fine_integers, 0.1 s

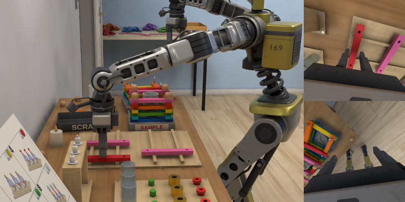R 402 -30 243, 0 0 -100, 0 -100 0, 110. L 249 730 44, 0 1 -100, 55 -83 0, 32. Base. Camera -416 1614 509, 48 -83 -28, -87 -50 1
40227,-3025,24316,-31411,7,-2,11000,24906,73007,4376,-30018,-9091,-11,3179,0,0,0

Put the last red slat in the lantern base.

40235,-3021,24311,-31412,6,1,11000,24911,73014,2776,-30049,-9124,85,3179,-1,3,0
